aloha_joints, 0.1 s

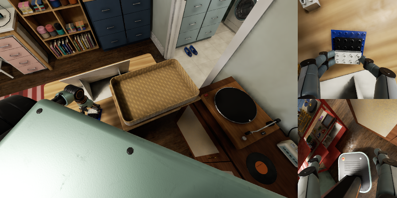R joints -42 2 81 69 -22 36, 170 -175 765, 48 34 -81, 0 -92 -39, 126, tips 0 -75 146, 12 74 147, -12 74 147. L joints -26 50 90 51 -64 -68, 279 506 885, 0 -1 -100, -38 93 -1, 58, tips 0 38 145, 12 -36 146, -12 -36 146. Torso joints 926. Base. Camera 110 26 1669, 44 17 -88, 37 -93 0
[-0.459, 0.874, 1.566, 0.887, -1.112, -1.195, 0.46, 0.000, 0.038, 0.145, 0.012, -0.036, 0.146, -0.012, -0.036, 0.146, -0.729, 0.042, 1.422, 1.206, -0.383, 0.637, 1.00, 0.000, -0.075, 0.146, 0.012, 0.074, 0.147, -0.012, 0.074, 0.147, 0.926, 0.000, 0.000, 0.000]

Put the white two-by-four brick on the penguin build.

[-0.451, 0.859, 1.554, 0.876, -1.111, -1.204, 0.34, 0.000, 0.014, 0.139, 0.012, -0.016, 0.142, -0.012, -0.016, 0.142, -0.729, 0.042, 1.422, 1.206, -0.383, 0.636, 1.00, 0.000, -0.075, 0.146, 0.012, 0.074, 0.147, -0.012, 0.074, 0.147, 0.926, 0.000, 0.000, 0.000]
